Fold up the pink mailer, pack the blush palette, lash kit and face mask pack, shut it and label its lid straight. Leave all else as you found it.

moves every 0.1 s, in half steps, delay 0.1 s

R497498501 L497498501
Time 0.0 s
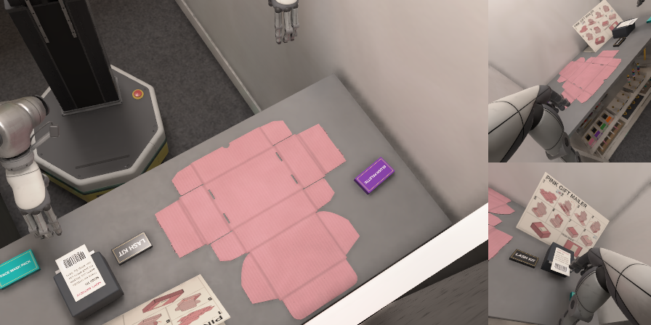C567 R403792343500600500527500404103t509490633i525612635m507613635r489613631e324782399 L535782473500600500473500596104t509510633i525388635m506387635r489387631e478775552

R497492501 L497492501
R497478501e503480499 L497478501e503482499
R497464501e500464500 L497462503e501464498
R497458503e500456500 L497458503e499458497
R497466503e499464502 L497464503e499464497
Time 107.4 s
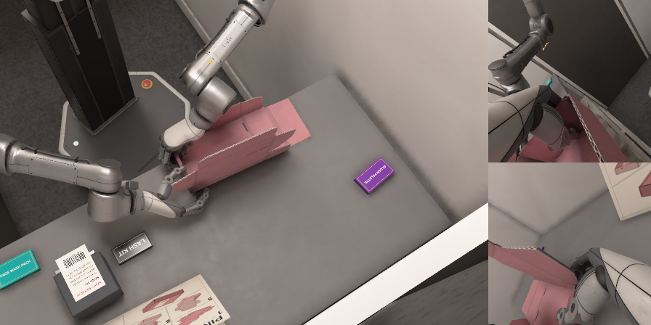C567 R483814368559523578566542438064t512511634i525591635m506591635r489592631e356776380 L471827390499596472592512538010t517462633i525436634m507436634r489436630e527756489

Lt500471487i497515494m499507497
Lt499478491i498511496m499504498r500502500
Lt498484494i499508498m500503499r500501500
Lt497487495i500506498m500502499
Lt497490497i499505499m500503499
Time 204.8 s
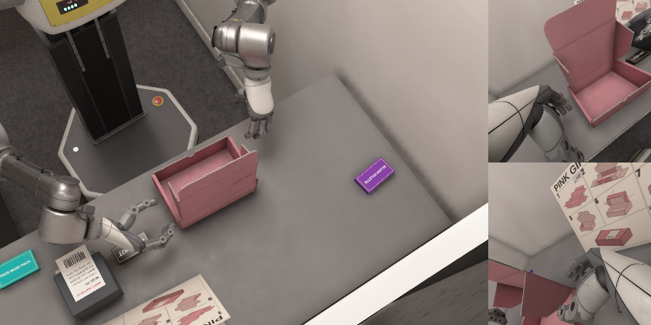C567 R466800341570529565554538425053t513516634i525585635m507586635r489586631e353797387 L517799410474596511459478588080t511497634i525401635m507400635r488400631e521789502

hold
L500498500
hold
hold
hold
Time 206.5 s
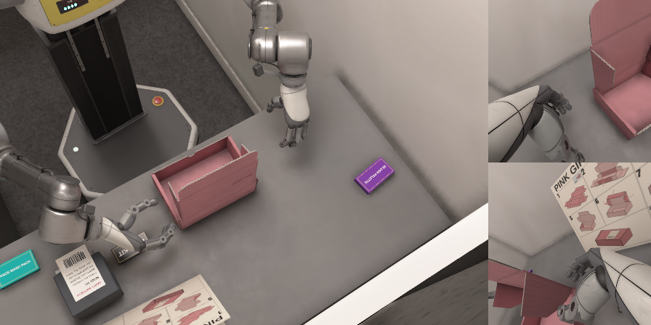C567 R466800341570530565554538425053t513516634i525585635m507586635r489586631e353797387 L540801401475597506453483587083t511498634i525400635m507399635r488399631e526784500

L641506442491488485500e521478435
L645504450491488485500e520474432
L641502459493486486500e520472432
L629504467495488487500e516470435
L614506476495490487500e513470438
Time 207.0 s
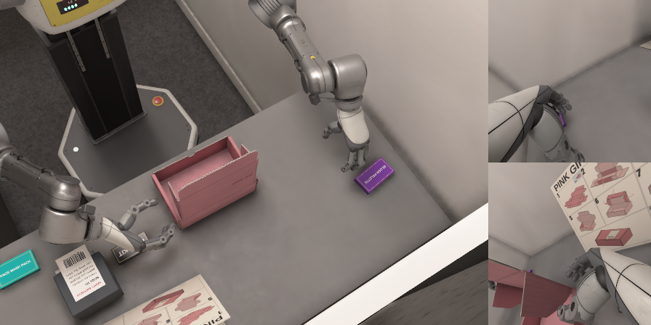C567 R466800341570530565554538425053t513516634i525585635m507586635r489586631e353797387 L578804386483599498443492582083t511498634i525400635m507399635r488399631e533778483

L596506484496490488500e510472446
L578504489498492488500e509474454
L559504494499494491500e507478464
L540504497499496493500e503484471
L522502500
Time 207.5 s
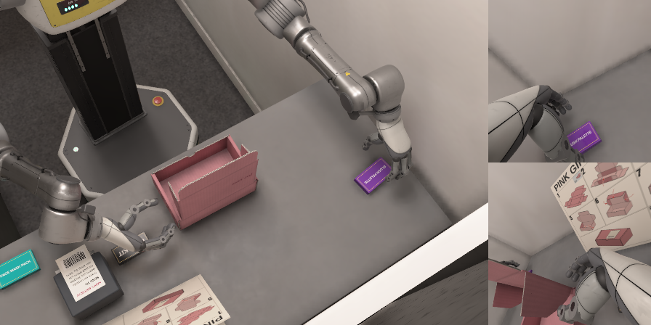C567 R466800341570530565554538425053t513516634i525585635m507586635r489586631e352797387 L603806381491599495437498578083t511498634i525400635m507399635r488399631e536770470

hold
hold
hold
hold
L498512499
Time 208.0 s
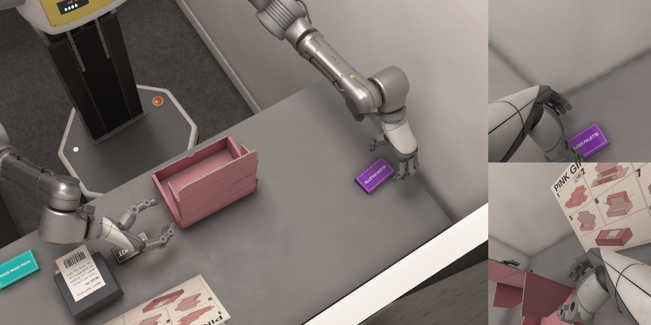C567 R466800341570530565554538425053t513516634i525585635m507586635r489586631e352797387 L606806381493600495437500577083t511498634i525400635m507399635r488399631e536769468

L498526499
L497532501
L499532502
L499530502
L497528501498498499500
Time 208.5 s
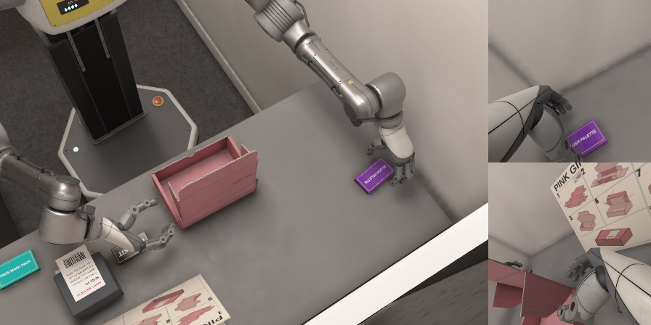C567 R466800341570530565554538425053t513516634i525585635m507586635r489586631e352797387 L607813381493600495437500577083t511498634i525400635m507399635r488399631e535770467

L497516501
L497504501
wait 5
L497496501
hold
hold
hold
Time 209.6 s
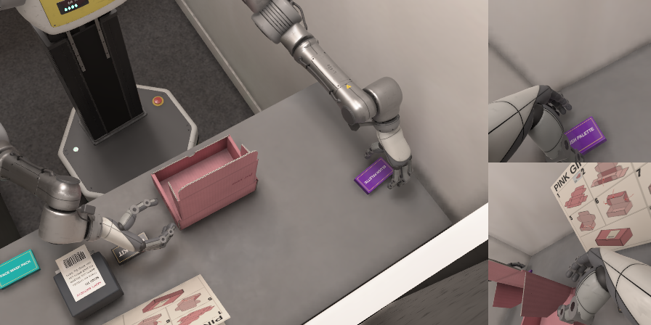C567 R466800341570530565554538425053t513516634i525585635m507586635r489586631e352797387 L607817381493600494436500577083t511498634i525400635m507399635r488399631e534771467

L498518506t500499500i500502500m500502500r500502500
L495538507m500501500
L495546507500498500500t500494500i500504500m500502500
L498542506t500499500i500502500m500502500r500502500
L497532503t500497500i500505500m500506500r500505500
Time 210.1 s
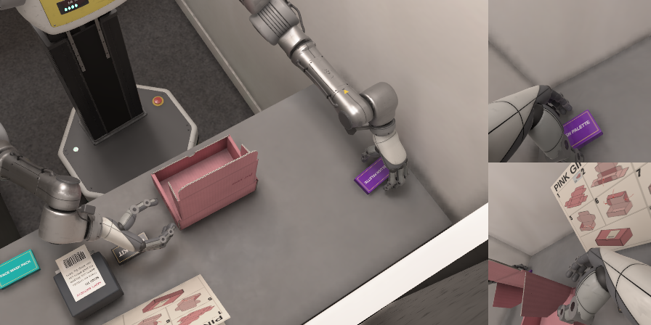C567 R466800341570530565554538425053t513516634i525585635m507586635r489586631e352797387 L606825382493600494435500576077t511495634i525403635m506401635r488401631e532773467

L496520500t501496500i500507500m500509500r500508500
L497508501t501492500i500510500m500510500r500510500
Lt502491500i500510500m500511500r500511500
Lt502491500i500505500m500506500r500506500
Lt501491500i500505500m500505500r500505500
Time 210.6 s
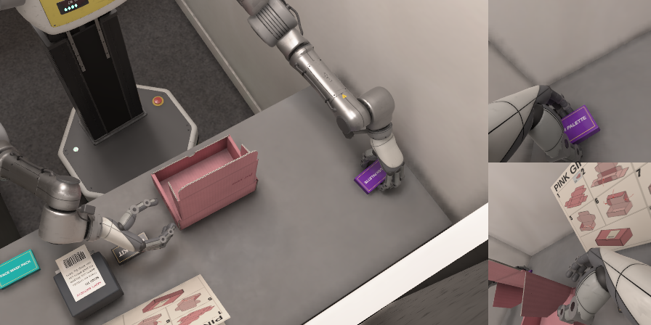C567 R466800341570530565554538425053t513516634i525585635m507586635r489586631e352797387 L606830382493600494435500576056t512487634i525414635m506414635r488414631e531773466

Lt500501500i500501500m500501500r500505500
Lt500497499i500504499m500502499
Lt500494499i500504499m500502499r500501500
Lt500493499r500502499
Lt500491499i500505500m500503500
L497496501t500491499m500504500
L497488501t500491500r500501500
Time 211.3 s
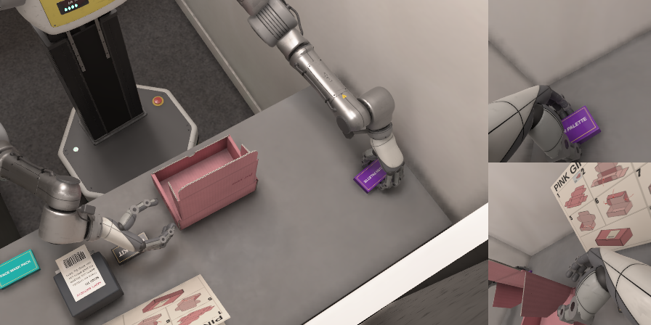C567 R466800341570530565554538425053t513516634i525585635m507586635r489586631e352797387 L606830382493600494435500576052t513485634i525417635m506417635r488417631e531773466

L497480501t500491500
L499466502t500491499
L497456501t500491499
L497466501
hold
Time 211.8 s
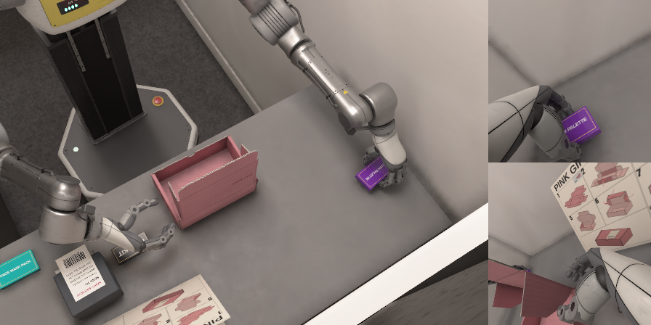C567 R466800341570530565554538425053t513516634i525585635m507586635r489586631e352797387 L606823382493600494435500576052t513485634i525418635m507417635r488417631e532773467

hold
hold
L484456506
L469416513
L446414521
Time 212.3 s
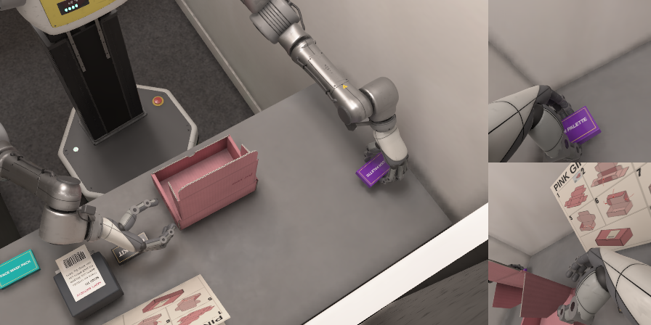C567 R466800341570530565554538425053t513516634i525585635m507586635r489586631e352797387 L604816382494600494435501576052t513485634i525418635m507417635r488417631e532773469

L426432527500504500500
L411450530502506501500
L404466532501506503500
L401478534501506503500
L400486536501508503500
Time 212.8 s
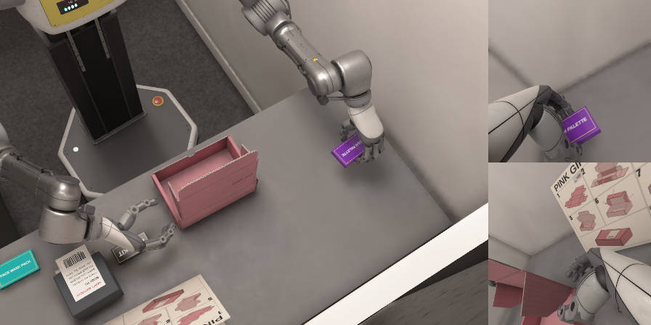C567 R466800341570529565554538425053t513516634i525585635m507586635r489586631e352797387 L583802390494600494438501578052t513485634i525418635m507417635r488417631e528782481

L398492536501508503500
L398496536502506501500
L397500533501506503500
L397502533501506503500
L396502530501506503500
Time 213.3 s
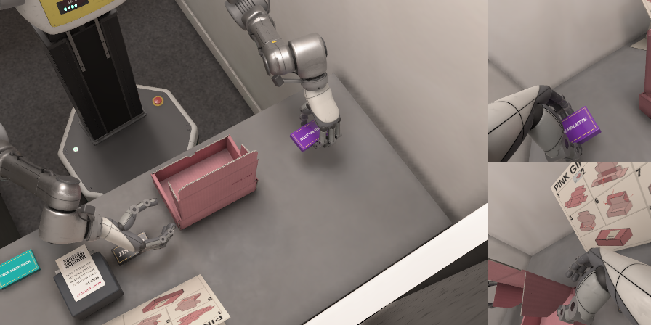C567 R466800341570529565554538425053t513516634i525585635m507586635r489586631e353797387 L556801399494600494442501582052t513485634i525418635m507417635r488417631e516792492

L395502528502508501500
L395502523502508501500
L393500518499506502500
L393500512499506502500
L393502503501506503500
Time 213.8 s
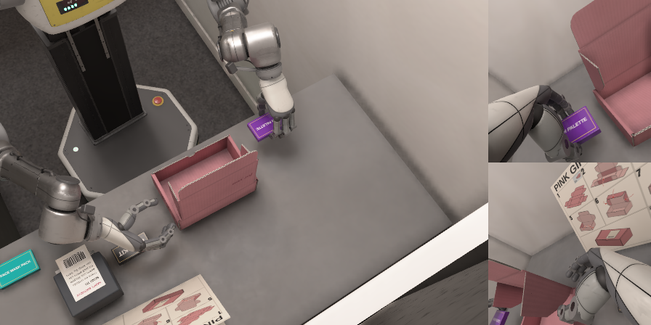C567 R466800341570529565554538425053t513516634i525585635m507586635r489586631e353797387 L528801405494600495447501585052t513485634i525418635m507417635r488417631e502799500

L393502492501504503500
L398500479
L403498462
L411500450e491500449
L419500436e524488443
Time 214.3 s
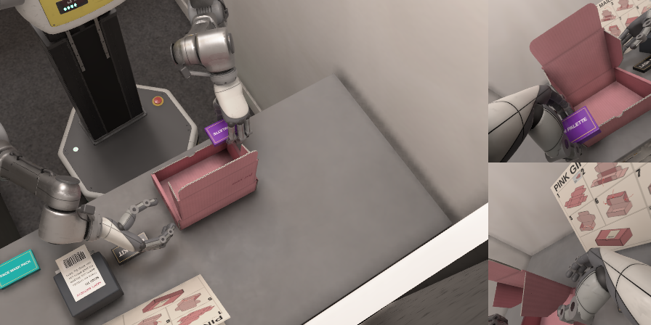C567 R466800341570529565554538425053t513516634i525585635m507586635r489586631e353797387 L501802399493600495449501586052t513485634i525418635m507417635r488417631e489804494

L431504428e530484434
L454510418e538476429
L477520415e532478433
L497548429t500491499i499505499e511488463
L506576450t500491499e511494494
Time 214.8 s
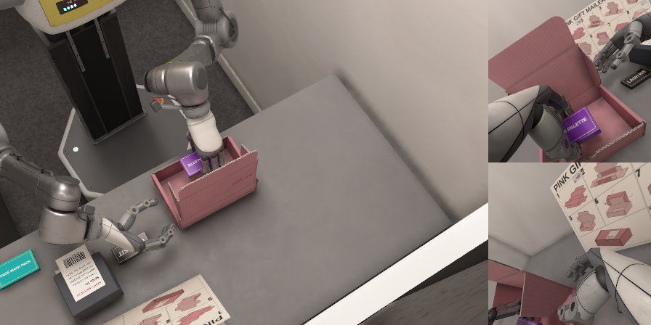C567 R466800341570529565554538425053t513516634i525585635m507586635r489586631e353797387 L488806377493600496449500586052t513485634i525418635m507417635r488417631e496799477

L507594473t500491499e511500515
L507596488t500491499m500503499
L505568498t500491499
L504536502t500491499r501501500
L503516503t500491499
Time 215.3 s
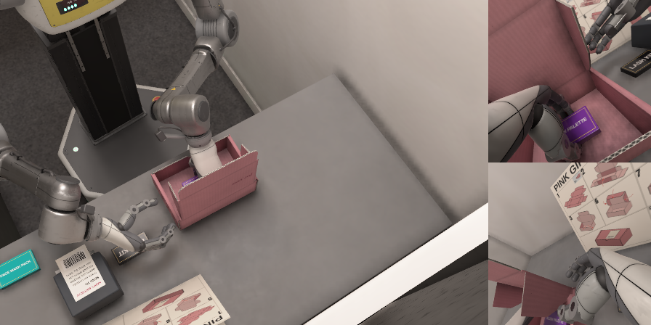C567 R466800341570529565554538425053t513516634i525585635m507586635r489586631e353797387 L489827371493600496449500586052t513486634i525418635m507418635r488417631e496800479

L501510503t500493500i500503500r500501500
Lt500498500i500501500m500501500
Lt500501500i500499500m500499500r499500500
Lr500499500
Li500499500m500499500r500498500
Lt500501500i500499500m500498500r500498500
Lt500503500i500497500m500496500r500496500
Lt499506500i500492500m500490500r500492500
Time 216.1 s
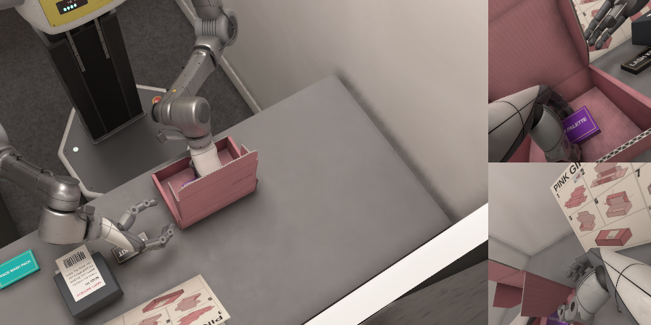C567 R466800341570529565554538425053t513516634i525585635m507586635r489586631e353797387 L489829371493600495449500586055t512488634i525416635m507417635r488416631e495800480

Lt499508500i500489500m500485500r500489500
Lt499507500i500489500m500483500r500490500
Lt499503500m500486500
hold
hold
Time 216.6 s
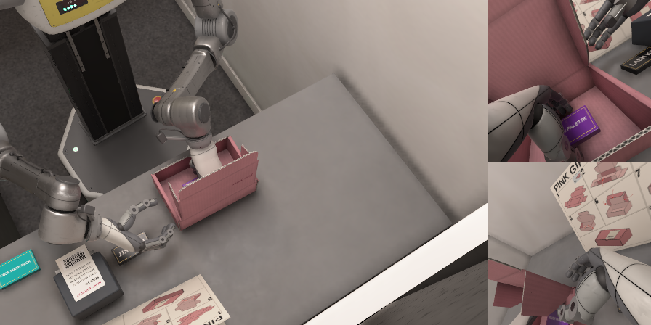C567 R466800341570529565554538425053t513516634i525585635m507586635r489586631e353797387 L489829371493600495449501586079t511496634i525403635m507399635r488403631e495800480

Lm500499500
Lm500501500
Lm499503501
Lm499504501
Lm500505501
Lm500505500
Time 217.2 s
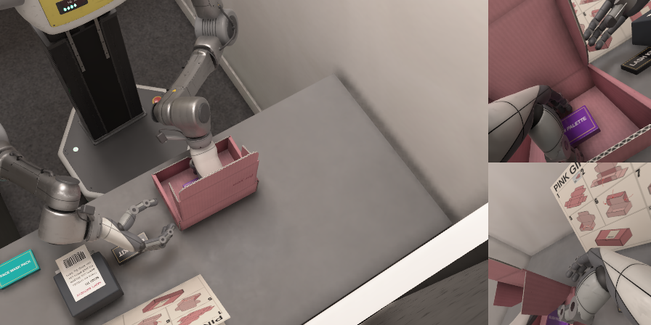C567 R466800341570529565554538425053t513516634i525585635m507586635r489586631e353797387 L489829371493600495449501586080t511496634i525402635m506397635r488402631e495800480

Lm500505500
Lm500505500
R497498501497500501500t500498500i500502500m500502500r500502500 L499498502
R480496490491498507500t499495500i500506500m500505500r500505500 L498482506m500503500
R464494478483496515500t499492500i500509500m500509500r500509500 L497464507t500499500i500503500m500502500r500502500
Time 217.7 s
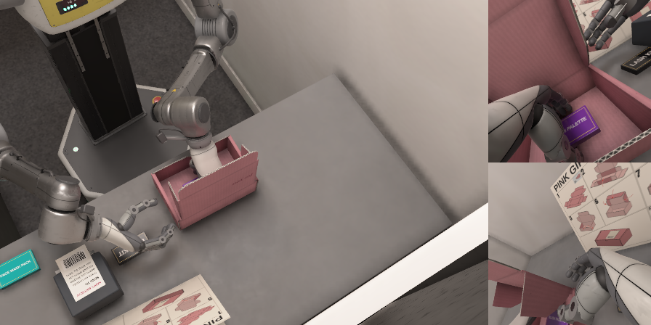C567 R465800341570530565554538425054t513516634i525586635m507586635r489587631e352797387 L489829371493600495449501586077t511496634i525402635m506403635r488402631e495800480

R462492477477496519500t499492500i500508500m500508500r500508500 L499444502t501496500i500506500m500504500r500505500
R468494482474496521500 L500430500t501493500i500509500m500507500r500508500
R475492487471494523500 L498416514t502490500i500506500m500505500r500505500e517488475
R474492489470494524500 L497412533t501496500i500505500m500505500r500505500
R473492491470494524500 L497428559t501496500i500504500m500505500r500505500
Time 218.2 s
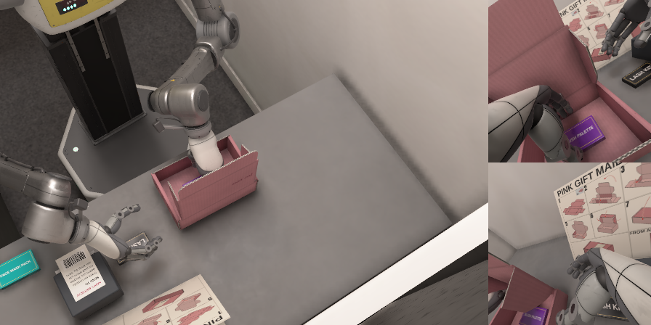C567 R456800335560555558551530419072t511507634i525595635m507595635r489596632e346791380 L488813373493600495449501586063t512489634i525411635m506410635r488409631e497799476

R473494491471494523500 L503448581t499500500i500501500m500501500r500504500
R476498496473494523500 L526468587500502504500t500495500i500503500m500501500
R478504500473496523500 L554484583500504511500t500493500i500504500m500501500
R485514500470496524500 L572492576499504513500t499500501i500497502m500495501r500494501e542488585
R492522503470494524500 L580494568499504513500t497517501i500486502m500483501r500482501
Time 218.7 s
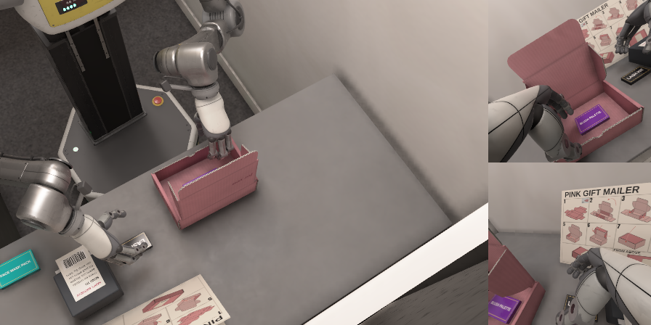C567 R448801331542580542549519415073t511506634i525595635m507596635r489596632e342787374 L493801392489599494450500587053t513483634i525415635m506413635r488414631e501799489

R496526505473494523500 L582494563499504513500t496525499i500477500m500476499r500476500
R498530506473494523500 L584494559498504514500t497522498i500478498m500481499r500481499
R498530506471494523500 L587496556496504514500r500490499
R500532506471494523500 L582496552497502512500
R501538507474496521500 L549496533
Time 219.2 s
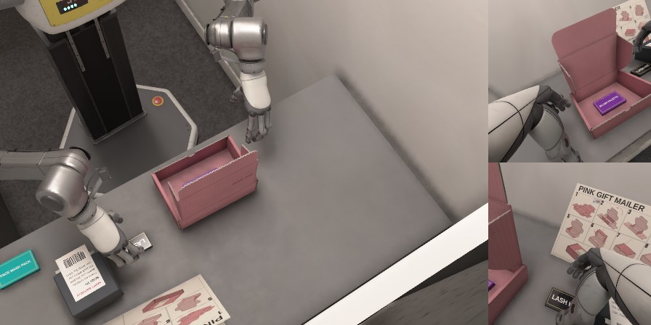C567 R446809331521596519551507414073t511506634i525595635m507596635r489596632e343786373 L516800408476597493455495589104t509509633i525389635m506388636r488388632e512793511

R502542505480496518500 L514498512
R499530502487498510500
R497510501 L496498498
hold
hold
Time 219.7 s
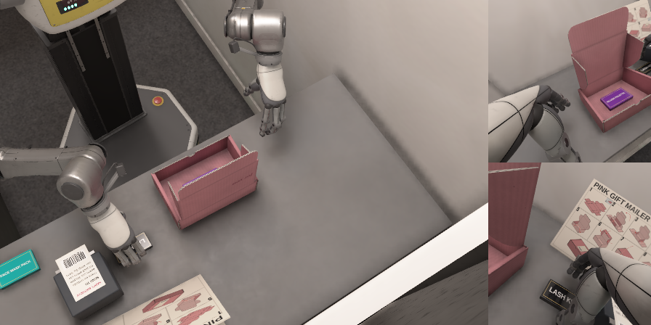C567 R446817331508600504552499415073t511506634i525595635m507596635r489596632e346788375 L522799412473596493455494589104t509510633i525388635m506388636r488387632e515791516

hold
hold
L500500500
hold
L499500502
